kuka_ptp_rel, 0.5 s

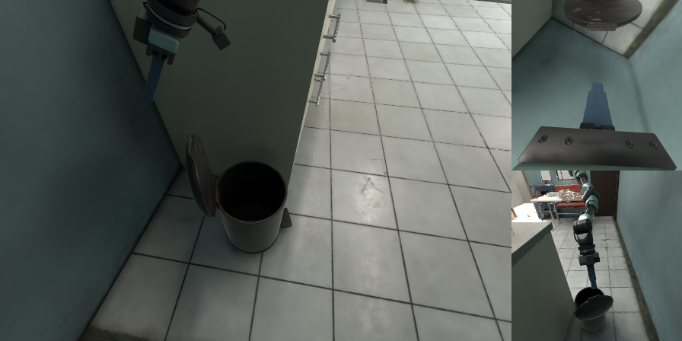R joints 144 -59 -117 42 -35 -55 -29, 700 203 762, 47 20 -86, -39 92 0, 0. Torso joints 547. Camera 400 503 1041, 17 -55 -82, -96 -29 0

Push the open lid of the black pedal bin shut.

PTP_REL {A1 0.03, A2 -0.03, A3 0.18, A4 -0.20, A5 -0.15, A6 0.20, A7 -0.01}
GRIP(0.3)
SET_torso({t1 -42.4})
